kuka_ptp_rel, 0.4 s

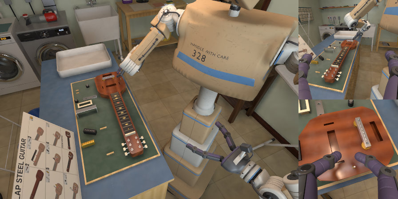R joints 51 14 137 114 8 -90 -24, 115 -624 123, 45 -49 -75, -73 -68 1, 23, tips 0 -20 146, 0 19 146. L joints 60 40 -59 70 -72 59 108, 383 130 371, -25 -97 -7, -97 25 0, 126, tips 0 75 146, 0 -74 147. Torso joints 711. Base. Camera 761 186 888, -54 -44 -71, -62 78 -1

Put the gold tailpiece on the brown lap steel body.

R: PTP_REL {A1 -0.24, A2 0.26, A3 0.15, A4 -0.11, A5 0.01, A6 -0.31, A7 -0.05}
R: GRIP(22.9)
L: PTP_REL {A1 -0.50, A2 0.24, A3 0.75, A4 0.78, A5 0.06, A6 -0.47, A7 0.38}
SET_base({forward 39.6, left 30.0, turn_left -4.08})
